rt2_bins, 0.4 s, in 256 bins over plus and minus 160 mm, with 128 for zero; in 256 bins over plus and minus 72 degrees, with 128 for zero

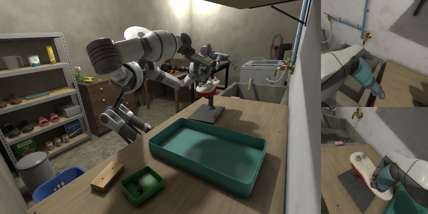R 625 -239 223, 0 1 -100, 99 11 0, 3, tips 21 40 153, 24 74 155, 9 55 80. L 796 208 222, 19 -71 -68, -97 -23 -3, 119, tips 21 13 152, 30 -130 154, 6 -130 154. Camera 648 -1240 467, -27 89 -37, 96 25 -8

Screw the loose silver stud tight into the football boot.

0 127 128 128 129 129 56 254 128 128 128 128 128 128 128 128 128 128 128 128 128 128 128 0 128 128 128 128 128 128 128 128 128
